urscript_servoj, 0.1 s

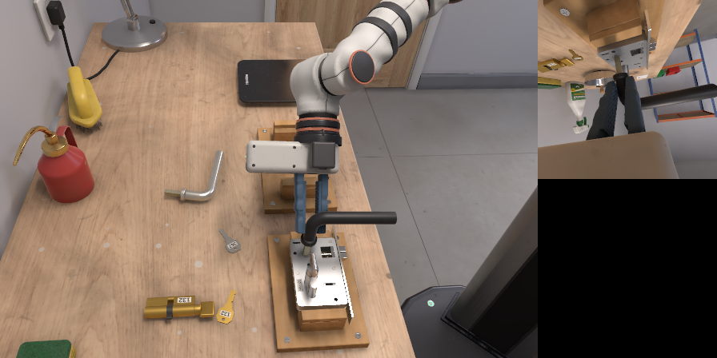R joints -12 62 93 102 -45 -63, 437 -354 110, 56 49 -67, -69 72 -6, 17. Torso joints 939. Camera 788 -169 616, -54 -42 -73, -65 76 4
servoj([-0.2174, 1.0758, 1.6234, 1.7728, -0.7937, -1.1035])
rq_move(211)
set_torso([0.939])

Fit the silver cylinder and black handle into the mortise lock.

servoj([-0.2285, 1.0851, 1.6306, 1.7786, -0.7886, -1.0979])
rq_move(255)
